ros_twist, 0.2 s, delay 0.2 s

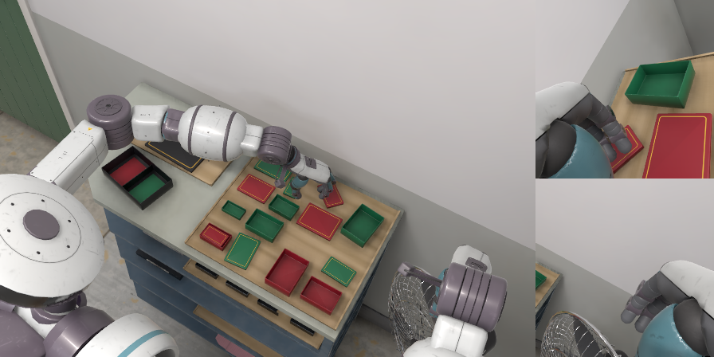R 565 -591 1317, 0 0 -100, 100 0 0, 76, tips 22 10 153, 30 107 155, 6 106 155. L 818 -139 938, 1 2 -100, -71 70 1, 50, tips 21 -23 153, 30 -93 155, 6 -93 154. Base. Camera 6 -549 2267, 47 33 -81, 61 -79 3

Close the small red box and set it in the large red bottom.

right_twist: {linear: {x: 0.000, y: 0.000, z: 0.000}, angular: {x: 0.00, y: 0.00, z: 0.00}}
right_gripper: {position: 0.076}
right_thumb: {thumb_x: 0.000, thumb_y: 0.000, thumb_z: 0.000}
right_index: {index_x: 0.000, index_y: 0.000, index_z: 0.000}
right_middle: {middle_x: 0.000, middle_y: 0.000, middle_z: 0.000}
left_twist: {linear: {x: 0.115, y: -0.063, z: -0.006}, angular: {x: -0.01, y: -0.01, z: 0.28}}
left_gripper: {position: 0.050}
left_thumb: {thumb_x: 0.000, thumb_y: 0.000, thumb_z: 0.000}
left_index: {index_x: 0.000, index_y: 0.000, index_z: 0.000}
left_middle: {middle_x: 0.000, middle_y: 0.000, middle_z: 0.000}
cmd_vel: {linear: {x: 0.000, y: 0.000}, angular: {z: 0.00}}
